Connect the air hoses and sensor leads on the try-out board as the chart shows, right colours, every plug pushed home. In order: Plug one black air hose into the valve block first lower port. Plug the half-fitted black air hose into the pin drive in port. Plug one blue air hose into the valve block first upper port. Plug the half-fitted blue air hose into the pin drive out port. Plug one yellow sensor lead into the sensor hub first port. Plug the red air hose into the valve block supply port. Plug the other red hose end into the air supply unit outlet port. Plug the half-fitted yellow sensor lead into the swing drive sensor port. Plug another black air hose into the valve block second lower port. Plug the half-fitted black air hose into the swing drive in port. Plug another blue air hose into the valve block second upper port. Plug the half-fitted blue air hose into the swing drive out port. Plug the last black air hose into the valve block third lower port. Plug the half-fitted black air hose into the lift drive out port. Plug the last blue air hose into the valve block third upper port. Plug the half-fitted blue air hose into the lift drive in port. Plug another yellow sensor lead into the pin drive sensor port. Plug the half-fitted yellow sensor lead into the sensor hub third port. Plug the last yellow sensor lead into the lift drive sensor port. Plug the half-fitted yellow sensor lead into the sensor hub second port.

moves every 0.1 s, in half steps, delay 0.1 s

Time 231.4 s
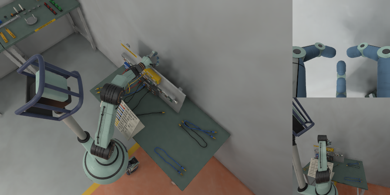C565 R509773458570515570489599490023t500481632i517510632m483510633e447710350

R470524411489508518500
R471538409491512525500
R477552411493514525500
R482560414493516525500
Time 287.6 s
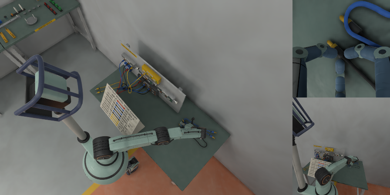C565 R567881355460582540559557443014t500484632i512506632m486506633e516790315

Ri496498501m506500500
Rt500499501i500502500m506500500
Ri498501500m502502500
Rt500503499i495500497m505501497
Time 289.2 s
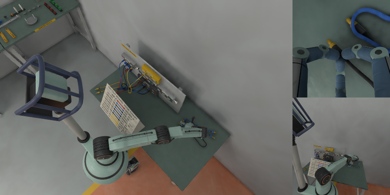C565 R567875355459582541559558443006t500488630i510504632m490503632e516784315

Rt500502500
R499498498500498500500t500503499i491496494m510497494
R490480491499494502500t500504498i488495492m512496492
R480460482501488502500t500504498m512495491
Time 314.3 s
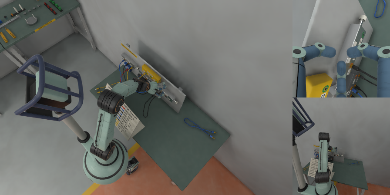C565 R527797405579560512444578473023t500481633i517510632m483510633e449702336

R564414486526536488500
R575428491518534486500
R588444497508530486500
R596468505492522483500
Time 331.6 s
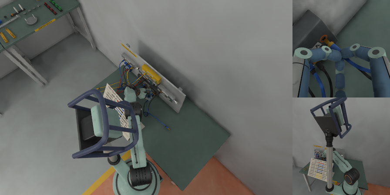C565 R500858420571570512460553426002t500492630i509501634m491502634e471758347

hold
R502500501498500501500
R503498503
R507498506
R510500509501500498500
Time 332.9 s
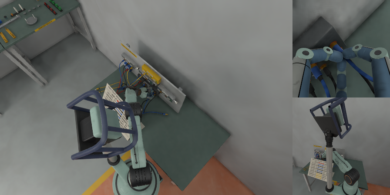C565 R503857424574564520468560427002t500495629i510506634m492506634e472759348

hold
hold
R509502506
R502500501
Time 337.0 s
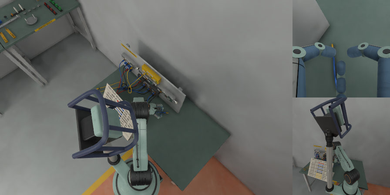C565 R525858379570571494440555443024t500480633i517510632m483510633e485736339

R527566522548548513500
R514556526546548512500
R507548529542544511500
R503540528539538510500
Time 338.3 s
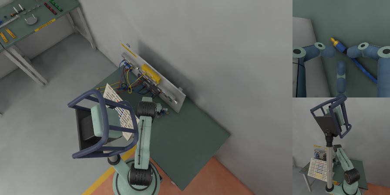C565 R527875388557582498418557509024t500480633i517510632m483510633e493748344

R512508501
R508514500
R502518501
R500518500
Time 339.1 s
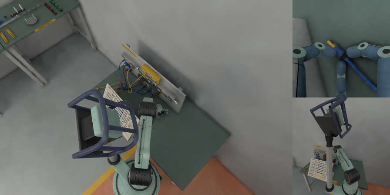C565 R529880388557582498418557509023t500480633i517510632m483510633e494752346

R504510501i499500501
R508516502t500506500i496498501m504498500
R508514502501500498500
R508514502m504498500
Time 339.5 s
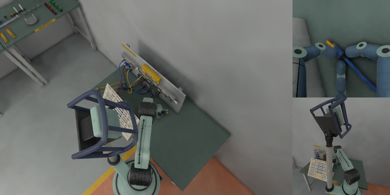C565 R529880389557582498418557509017t500484633i516506632m485508633e494753346

Rt500499500i495501501m504498500
Ri495500500m504498500
Ri495500500m504498500
Ri495501501m505498500
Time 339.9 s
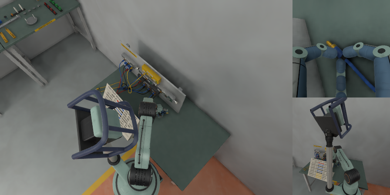C565 R529881389557582498418557509012t500483632i512503632m489506633e494753346

Rt500499501i495501501m500501500
Rt500501500i497503499m502500498
Rt500504499i494501497m505498497
R504510501m506498497
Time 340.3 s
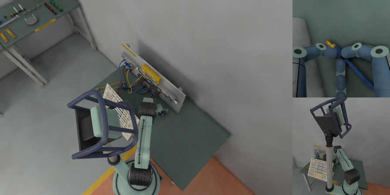C565 R529881389557582498418557509012t500483632i512503632m489505632e494753346

R502502501t500504499
R502496501
R502486501
R501478498t500502499i494499497m505498497
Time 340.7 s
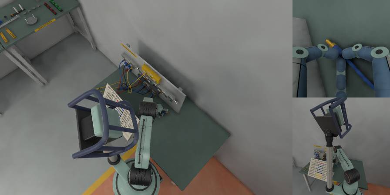C565 R529879389558582498419557509007t500486631i511504632m491505632e494752346

R499472498m505498497
R498472499
R500482500t500501500
R500494500m506498497
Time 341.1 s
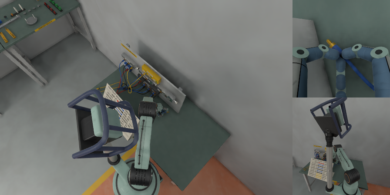C565 R529874389558582499419558509007t500487630i510504632m491504632e494748344

hold
Rt500501500
hold
R501498498t500502500i493498496m507497496
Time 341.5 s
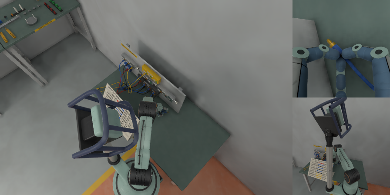C565 R529874389558582498419558509006t500487631i510504632m491504633e494748344

R500482492498496499500t500503499i491497495m508496495
R498462485495492497500i491497494m509496494
R496442476493486494500t500503499i490497494
R495426472491480494500
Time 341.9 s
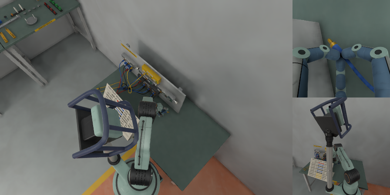C565 R529864385560580501420560500005t500489630i510504633m491504633e493741341

R491416473491474494500
R487414480491470494500t500502499i489496493m511496493
R480414497491462494500t500501500i490497494m510497494
R476422512491456495500t500502500i489497493m511496493
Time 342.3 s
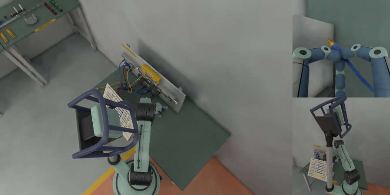C565 R526848382562578510425563480003t500491629i509502633m491502633e490724331

R478436529491452495500t500503499i488497492m512496492
R481448540491452495500i487496491m513495491
R485460541491458494500t500504498m514495490
R486472538493464494500
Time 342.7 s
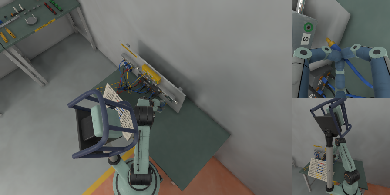C565 R521835391559576528442563449002t500492629i509502633m491502633e489716323

R490480530495470495500i486495490
R494484523495478497500
R496488515497484497500
R497494510499490498500
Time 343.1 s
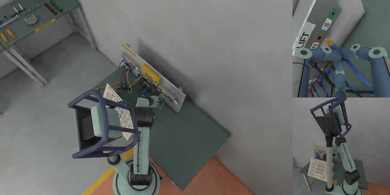C565 R520832396556576534452563439002t500492629i509502633m491502634e489714322

R497498505t500501500i489497493m511497493
R499500502500498500500
R500500500
hold
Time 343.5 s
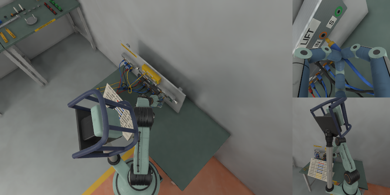C565 R519831397556575535453563438002t500492630i509502634m491502634e489714322

hold
hold
R503500503496498501500
R507500506493496502500
R509500506493496504500
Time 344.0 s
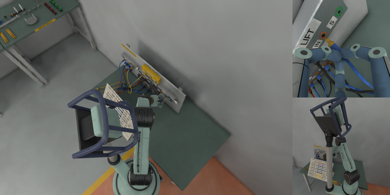C565 R520832397554577533454560435002t500492630i509502634m491502634e489715322

R507500506493496504500
hold
R501500502
hold
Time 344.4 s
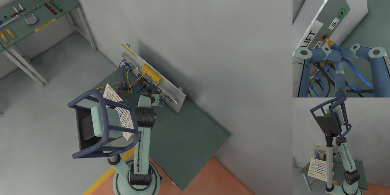C565 R521832398553579532454558433002t500492630i509502634m491502634e490715322

hold
R502498501498500501500
R504498501496500501500
R505498503
R509500506
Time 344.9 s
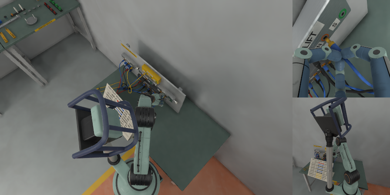C565 R521831398552579531454557432002t500492630i509502634m491502634e491715322

R511500511503498497500
R515498514506498491500
R518498519511498489500t500502499m512496492
R521500522513496489500t500503499i488495491m513495491
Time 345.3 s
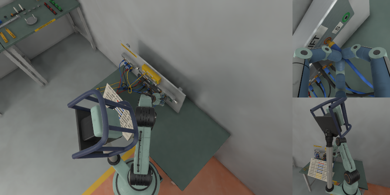C565 R524831400555576533457560433002t500492630i509503634m491503634e491716323

R521498522508498492500t500503498i486493490m514493489
R521500520m515492489
hold
Rt500502499
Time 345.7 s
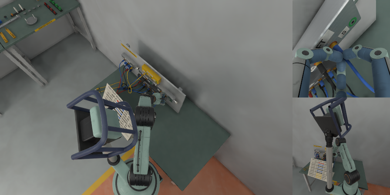C565 R525831402558573537460565435002t500494629i509506633m490506634e491717324

R517502515
hold
R515502514
R509502506
R502500501
R501500498
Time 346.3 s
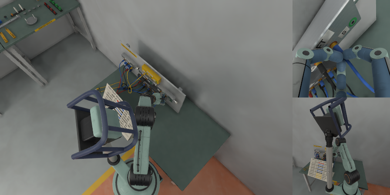C565 R525831402558572537460565436001t500494629i509505634m490504634e491717324

R501500498m515492489
R500498500t500499500i491496493m510496492
Rt500492502i501502497m500502496
Rt500488503i507506499m493506498
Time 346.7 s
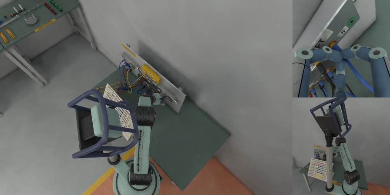C565 R525831402558572537460565436003t500492630i509504633m490504634e491717324

Ri509506499m492507499
Rt500493501i508505500m493506500
Ri504502500m497502500
Rt500499500m499500500
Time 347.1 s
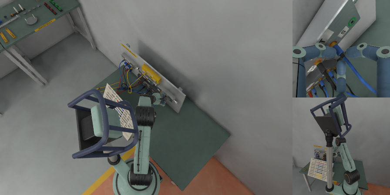C565 R525831402558572538460565436023t500480632i517510632m483510632e491716324

hold
R497494497
R493488496
R489480495
R486472492
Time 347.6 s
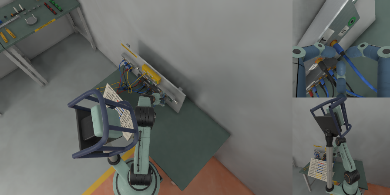C565 R523828401558572538460565436023t500480633i517510632m483510632e490715322

R482468489
R480470488
R488482492
hold
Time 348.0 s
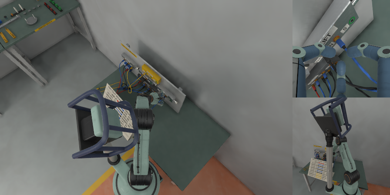C565 R520822399558572538460566436023t500480633i517510632m483510632e488711318

hold
hold
R494496498506510508500
R487492494512522516500
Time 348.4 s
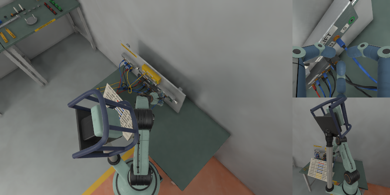C565 R519822399558573537457566438023t500480633i517510632m483510632e488711318

R479490492518536524500
R475490491521544530500
R473492493522550533500
R471496492522554535500
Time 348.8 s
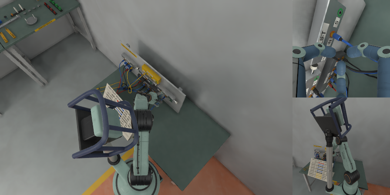C565 R514820397552579531428561467023t500480633i517510632m483510632e487709315

R469498492520556534500
R469500492520558534500
R469500494518558534500
R469500494516558533500
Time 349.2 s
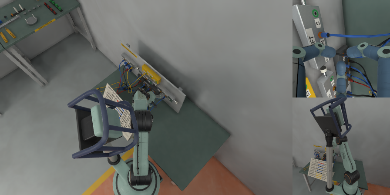C565 R507820395543587523410542511023t500480633i517510632m483510632e487708314

R467498491512558532500
R467498491511558530500
R467498493509560529500
R467496493507560529500
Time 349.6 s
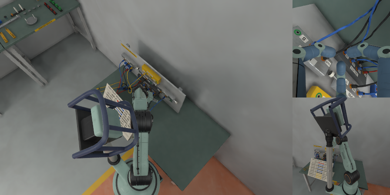C565 R499820393531594514418518554023t500480633i517510632m483510632e487708314

R469496492505556528500
R471496492501550525500
R475498493501544521500
R478498496500536516500
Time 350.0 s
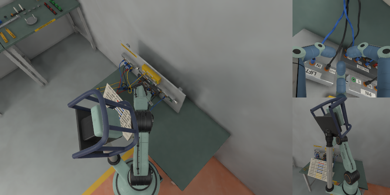C565 R492819391517598507442504582023t500480633i517510632m483510632e487708314

R485498496499526512500
R488498497498518508500
R494500498499508504500
R498500499499502502500
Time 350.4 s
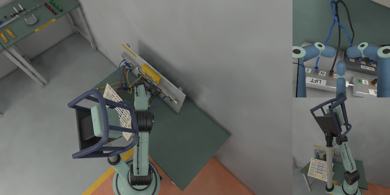C565 R490819390512599505455501589023t500480633i517510632m483510632e487708315

hold
hold
hold
B500503500
B499507500
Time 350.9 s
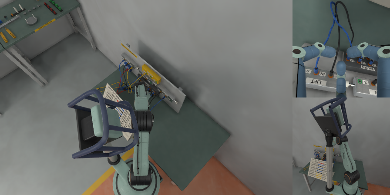C565 R489819391511599505455501589023t500480633i517510632m483510632e487708315

B498513500
B496518500
B496523499
B495527499
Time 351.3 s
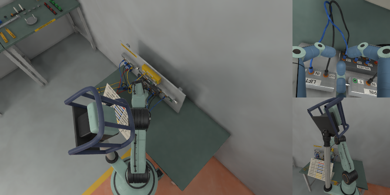C565 R484819395511599504455501589023t500480633i517510632m483510632e481708319

B495530499
B494533500
B494535500
B494536499
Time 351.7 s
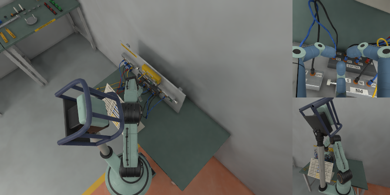C565 R470819405511599504455501589023t500480633i517510632m483510632e470708328

B494537499
B493535499
B494534499
B494533499
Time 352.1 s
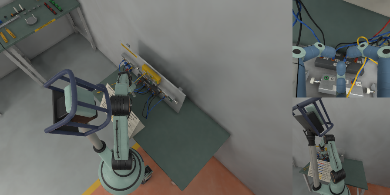C565 R460819413511599504455501589023t500480633i517510632m483510632e457708337

B495530500
B495526500
B496522500
B497517500
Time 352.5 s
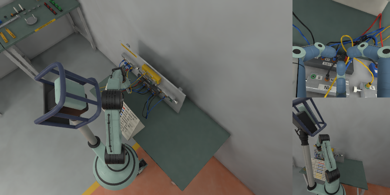C565 R450819420512599504455501589023t500480633i517510632m483510632e448708344

R502500501 B498512500
B499507499
hold
B500504500
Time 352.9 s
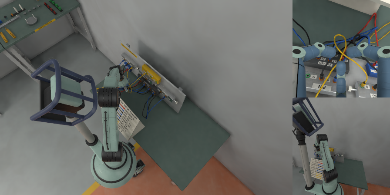C565 R448819422512599504455501590023t500480633i517510632m483510632e445708347

B500509500
B500515500
B500519500
B500523500
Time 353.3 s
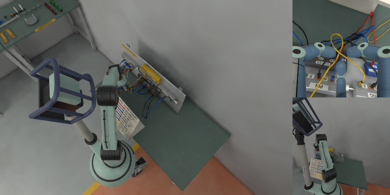C565 R444819426511599504455501589023t500480633i517510632m483510632e441708351

B500527500
B501531499
B501534499
B500536500
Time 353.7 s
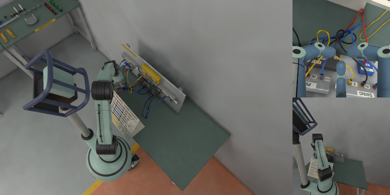C565 R435819436511599504456501590023t500480633i517510632m483510632e433708360

B500536500
B501537499
B501536499
B500535500
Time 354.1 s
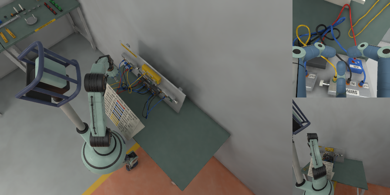C565 R425819448511599504456501590023t500480633i517510632m483510632e422708372

B500533500
B500530500
B501527499
B501523499
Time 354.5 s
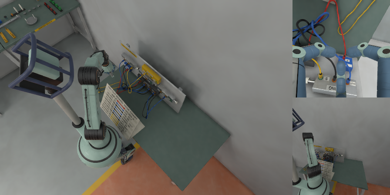C565 R416819458512599504456501590023t500480633i517510632m483510632e413708382

B500519500
B500514500
B500509500
hold
